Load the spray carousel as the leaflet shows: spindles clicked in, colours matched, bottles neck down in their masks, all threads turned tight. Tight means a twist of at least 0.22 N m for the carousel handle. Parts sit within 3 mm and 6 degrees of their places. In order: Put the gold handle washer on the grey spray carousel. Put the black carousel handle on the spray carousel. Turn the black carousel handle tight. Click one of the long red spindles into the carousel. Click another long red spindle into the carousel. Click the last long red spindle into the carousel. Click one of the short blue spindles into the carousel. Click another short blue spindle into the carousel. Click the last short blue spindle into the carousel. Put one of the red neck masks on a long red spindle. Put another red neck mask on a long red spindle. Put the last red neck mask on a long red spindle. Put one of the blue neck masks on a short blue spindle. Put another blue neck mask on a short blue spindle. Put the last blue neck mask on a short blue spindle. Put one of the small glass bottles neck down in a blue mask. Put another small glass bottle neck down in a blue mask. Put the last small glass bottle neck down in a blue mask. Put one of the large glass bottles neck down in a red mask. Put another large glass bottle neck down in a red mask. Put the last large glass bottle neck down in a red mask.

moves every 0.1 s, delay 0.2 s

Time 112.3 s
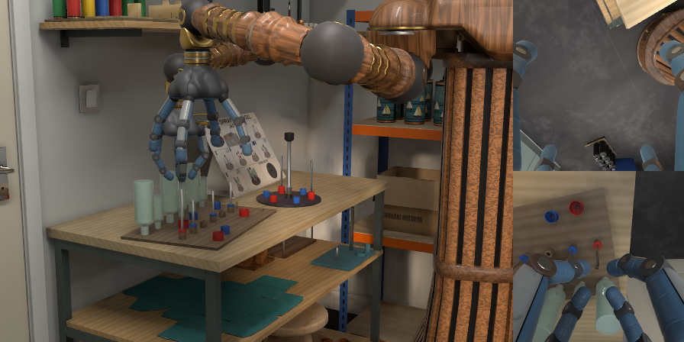C510 R447584705500600501402500479036t500472679i528500679m500528679r472500679e507500790 L467554627500600500527500596195t500610679i610500679m500390679r390500679e533501548

hold
R502503501t500505500i495500500m500495500r504500500
R502507502
R502513502499501500500t500505500i495500500m500494500r504500500
R502518502t500505500i495500500m500494500r505500500
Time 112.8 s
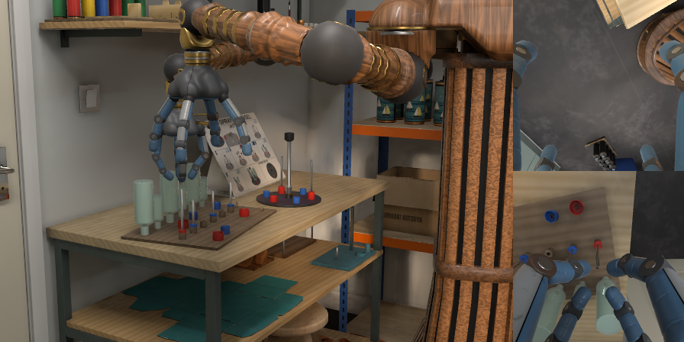C510 R447585705500600501402500479032t500474679i526500679m500526679r473500679e507501790 L467554627500600500527500596195t500610679i610500679m500390679r390500679e533501548

R502520501t500505500i495500500m500494500e498512497
R502519501t500505500i495500500m500494499r505500500e498510496
R502513500t500505500i495500500m500494499r505500500
R502508501t500505500i495500500m500494500r505500500
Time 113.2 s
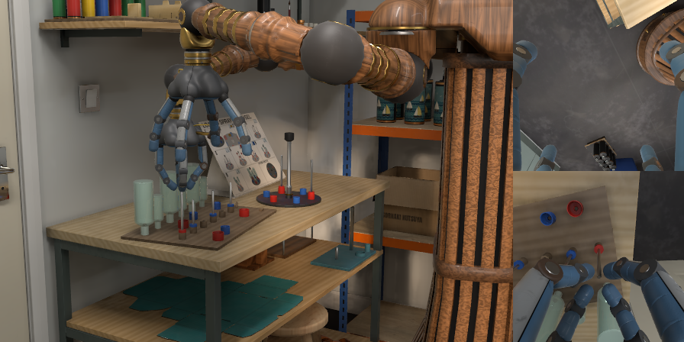C510 R447593705500600500402500480019t500481679i521500679m500519679r478500679e506506791 L467554627500600500527500596195t500610679i610500679m500390679r390500679e533501548

R501503501t500505500i494500500m500495500r505500500
Rt500506500i494500500m500495500r505500500
Rt500506500i494500500m500494500r505500500
Rt500502500i494500500m500496500r506500500
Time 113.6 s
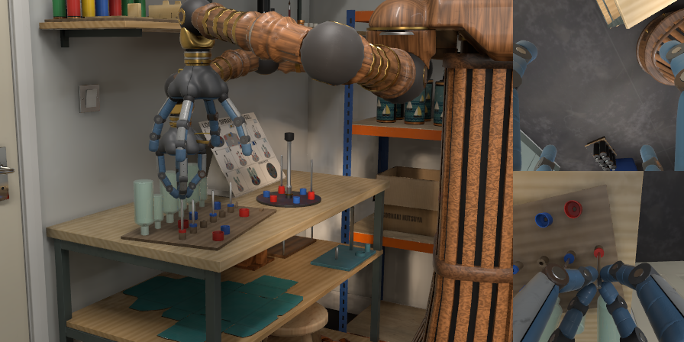C510 R447597705500600500402500480006t500487679i515500679m500513679r484500679e506507791 L467554627500600500527500596195t500610679i610500679m500390679r390500679e533501548

Rt500500499i498500499m501499499r506500500
Rr507500499
Rt500506497i492500496m500492496r506500496
Rt500511495i485500492m500485492r511500492
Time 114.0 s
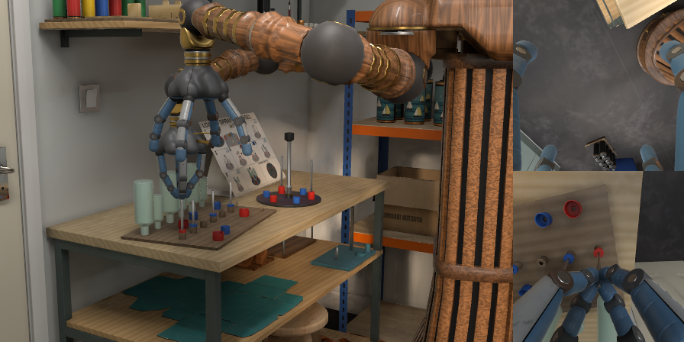C510 R447597705500600500402500480005t500488680i512500680m500512680r488500681e506507791 L467554627500600500527500596195t500610679i610500679m500390679r390500679e533501548

Rt500513494i481500490m500482491r513500491
hold
Ri484500491r514500492
R502495501m501483490
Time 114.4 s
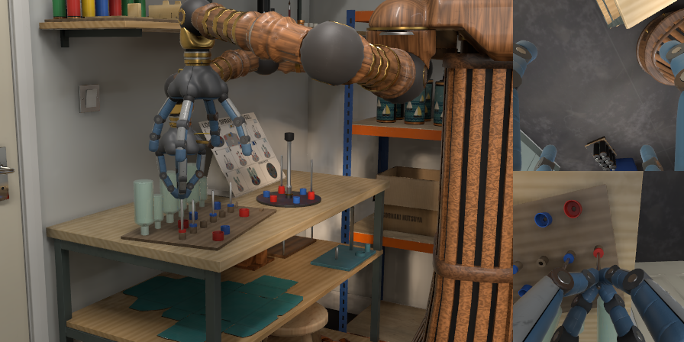C510 R447597705500600500402500480001t500490680i511500680m499511680r489500679e506507791 L467554627500600500527500596195t500610679i610500679m500390679r390500679e533501548

R502490501
R502483501
R504478502
R510475507e503485506
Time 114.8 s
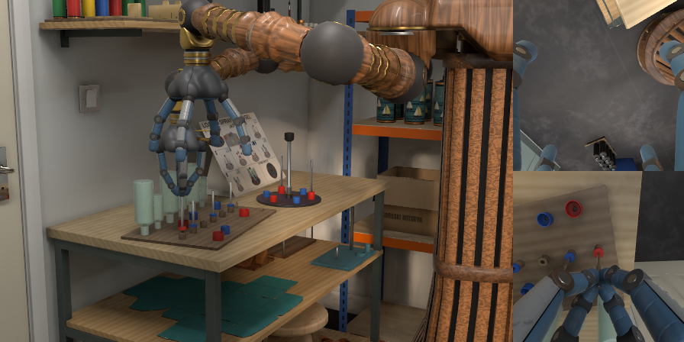C510 R447593705500600500402500480001t500490680i511500680m499511680r489500679e506505791 L467554627500600500527500596195t500610679i610500679m500390679r390500679e533501548

R517476513e506485515
R526482522500500499500t500512493i483499490m502482489e510488526
R534489528499500499500t500513492i481499489m502480488r516500490e513490533
R537493533499500499500t500515491i479500487m502478486r518500489e517492539
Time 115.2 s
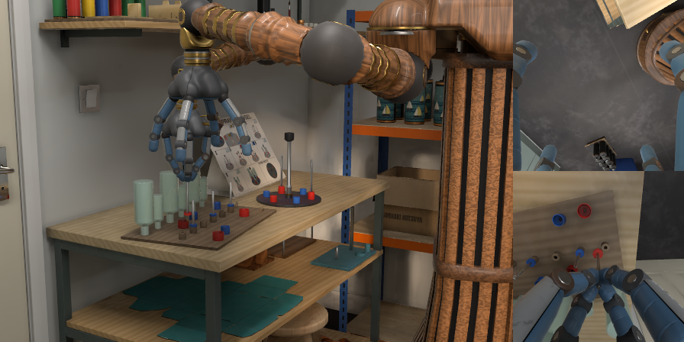C510 R454584711500600500402500480001t500490680i511500680m499511680r489500679e510498799 L467554626500600500527500596195t500610679i610500679m500390679r390500679e533501548

R536495536i478500487m502477486r519500488e519493539
R534497539499500498500e522496541
R531499542e524496540
R527499546
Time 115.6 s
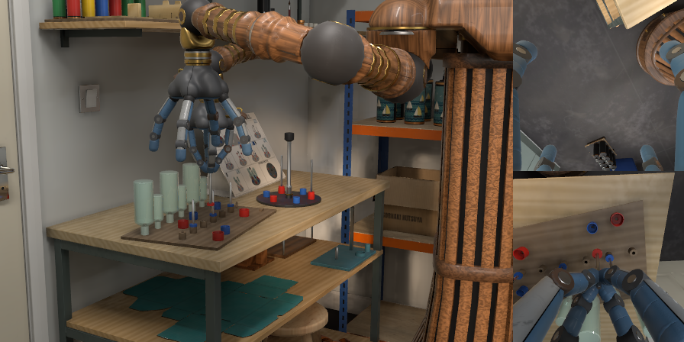C510 R469582726500600498402500480001t500490680i510500680m499510680r489500679e519494818 L467554627500600500527500596195t500610679i610500679m500390679r390500679e533501548

R525499548501500499500
R524500548e530498537
R524500548e533496536
R524499548e535498535
